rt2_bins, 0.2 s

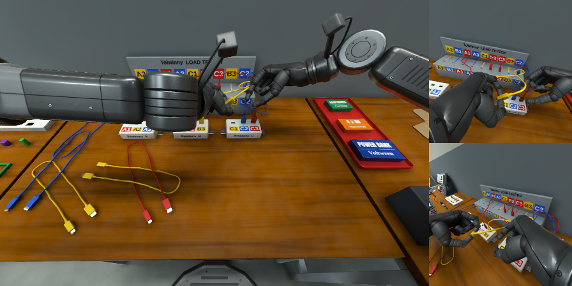R 566 -104 170, -30 64 -71, 91 42 0, 10, tips 15 29 124, 15 65 125, 7 44 74, -10 40 66, -21 39 59. L 539 -36 167, 29 -64 -71, -91 -41 -1, 0, tips 17 -36 106, 22 -54 107, 7 -45 63, -10 -43 56, -22 -41 51. Base. Head 0 36. Camera 202 -2 423, 64 0 -76, 0 -100 0

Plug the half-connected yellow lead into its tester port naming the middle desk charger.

0 125 135 130 128 128 128 228 128 128 128 128 128 128 128 128 128 128 128 128 128 128 128 128 122 128 128 128 129 255 128 128 128 128 128 128 128 128 128 128 128 128 128 128 128 128 128 128 128 128
